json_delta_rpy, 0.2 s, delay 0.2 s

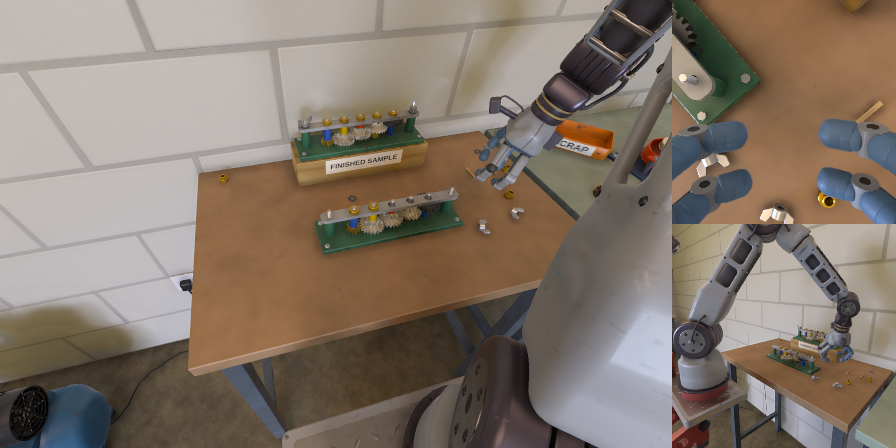R 727 -276 82, 21 26 -94, 77 -64 -1, 44, tips 18 -30 131, 18 30 130, -18 30 131, -18 -30 131. Base. Head -15 48. Camera 300 169 497, 65 -18 -74, -26 -97 0

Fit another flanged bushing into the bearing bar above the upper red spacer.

{"arm": {"position": {"x": 0.4, "y": -14.1, "z": -27.0}, "rotation": {"roll": -3.7, "pitch": 4.0, "yaw": -4.0}}}
